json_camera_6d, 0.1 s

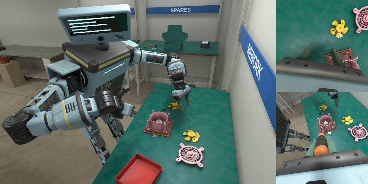R -34 93 855, 42 26 87, 86 20 -47, 30. L 288 90 1101, 28 93 24, -75 37 -55, 61. Base. Camera 751, -6 -87 -49
{"right": {"position": [-0.034, 0.093, 0.855], "rotation": [0.294, -0.946, 0.137, 0.860, 0.199, -0.469], "gripper": 0.030}, "left": {"position": [0.288, 0.090, 1.101], "rotation": [0.603, 0.022, -0.798, -0.747, 0.368, -0.554], "gripper": 0.061}, "base": [0.000, 0.000, 0.000]}

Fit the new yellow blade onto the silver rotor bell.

{"right": {"position": [-0.034, 0.092, 0.855], "rotation": [0.294, -0.946, 0.137, 0.860, 0.199, -0.469], "gripper": 0.000}, "left": {"position": [0.282, 0.067, 1.147], "rotation": [0.659, 0.001, -0.752, -0.694, 0.387, -0.607], "gripper": 0.061}, "base": [0.000, 0.000, 0.000]}
